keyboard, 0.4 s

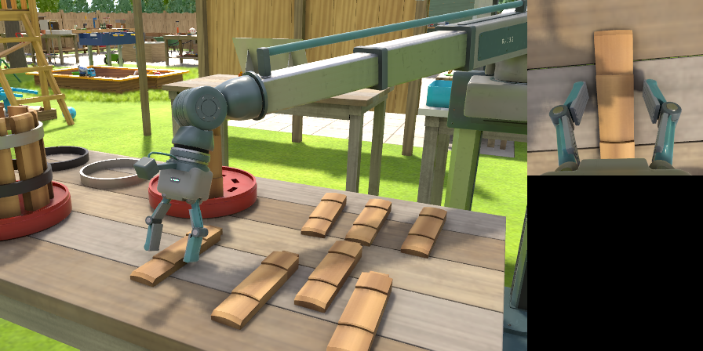R -145 349 673, -19 92 -34, -88 0 48, 66. Base. Camera 372, 0 32 95, 100 0 0

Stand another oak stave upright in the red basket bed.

> x40
